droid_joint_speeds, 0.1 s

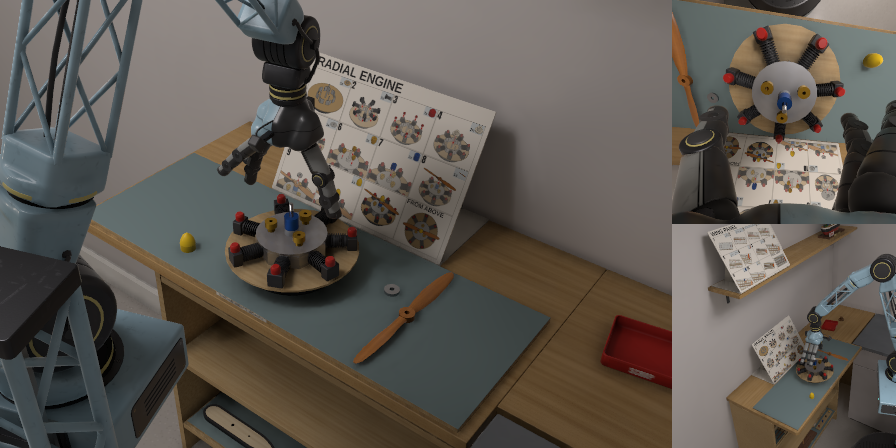R joints 32 16 19 123 -8 42 -82, 552 -133 1079, 0 0 -100, 28 96 0, 152, tips 0 -88 178, 30 125 157, 0 90 179, -30 119 162. Torso joints 560. Base. Camera -526 -553 1844, 77 24 -59, 31 -95 1

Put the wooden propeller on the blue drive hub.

[-0.01, -0.01, -0.01, 0.00, 0.01, 0.01, 0.04, 0.00, 0.000, 0.017, 0.001, 0.000, 0.000, 0.000, 0.000, -0.009, -0.007, 0.000, 0.008, -0.011, 0.000, 0.000, 0.000, 0.00]
